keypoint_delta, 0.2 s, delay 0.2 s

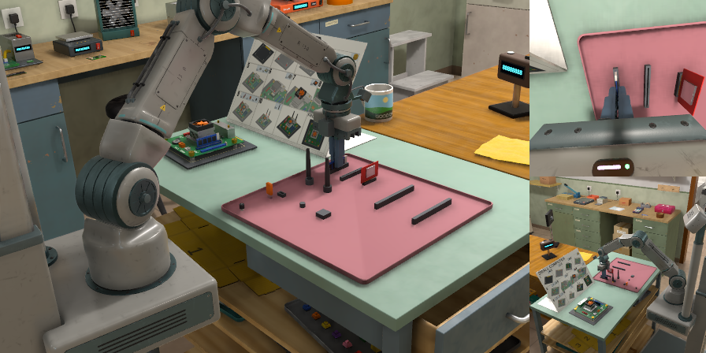R 138 598 1391, 0 100 0, 65 0 -76, 2. Base. Camera 626, -2 41 91, 100 6 0

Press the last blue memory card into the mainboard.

R492466503504501497498501503 B500500500
